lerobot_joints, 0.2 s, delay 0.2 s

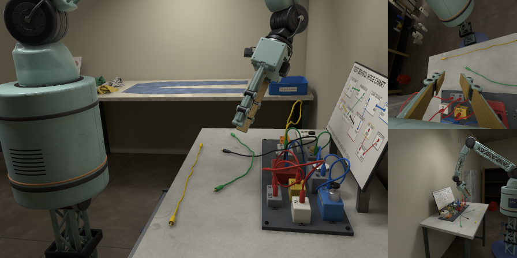R joints 76 50 110 -24 55 50, 59 -576 212, -45 40 -80, 83 -15 -54, 52. Torso joints 348. Base. Camera -886 -612 501, 93 18 -31, 17 -98 -5
{"j1.pos": 75.8, "j2.pos": 49.9, "j3.pos": 109.6, "j4.pos": -24.2, "j5.pos": 54.8, "j6.pos": 49.7, "grip.pos": 30, "t1.pos": 347.7, "forward.pos": 0.0, "left.pos": 0.0, "turn_left.pos": 0.0}

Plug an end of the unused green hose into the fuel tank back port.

{"j1.pos": 74.8, "j2.pos": 53.3, "j3.pos": 108.9, "j4.pos": -24.3, "j5.pos": 58.3, "j6.pos": 34.1, "grip.pos": 30, "t1.pos": 347.6, "forward.pos": 0.1, "left.pos": 0.0, "turn_left.pos": 0.0}
